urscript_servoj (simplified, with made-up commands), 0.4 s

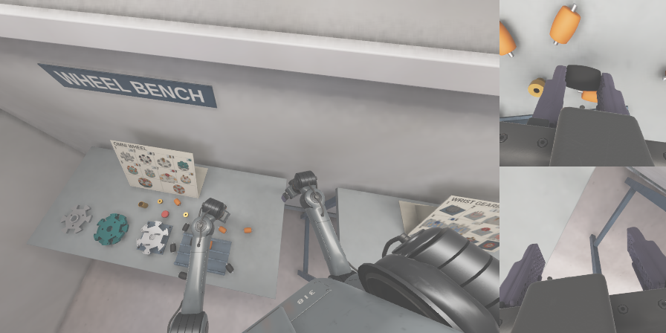R joints -20 -7 17 112 0 -91 -16, 300 -330 982, 0 0 -100, -3 -100 0, 94. L joints 5 -1 -29 80 -23 -85 -6, 392 31 936, 0 -1 -100, -85 -52 0, 37. Torso joints 698. Base. Camera 212 -30 1809, 36 -21 -91, -50 -87 0
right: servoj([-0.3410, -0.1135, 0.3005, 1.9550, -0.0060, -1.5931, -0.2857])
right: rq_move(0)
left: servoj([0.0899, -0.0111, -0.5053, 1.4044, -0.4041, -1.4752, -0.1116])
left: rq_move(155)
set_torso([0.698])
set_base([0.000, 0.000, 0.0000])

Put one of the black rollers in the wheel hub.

right: servoj([-0.3414, -0.1123, 0.2991, 1.9550, -0.0056, -1.5928, -0.2842])
left: servoj([0.0805, 0.0087, -0.2357, 1.4592, -0.5569, -1.5201, -0.2937])
left: rq_move(190)
set_base([0.000, 0.000, 0.0003])
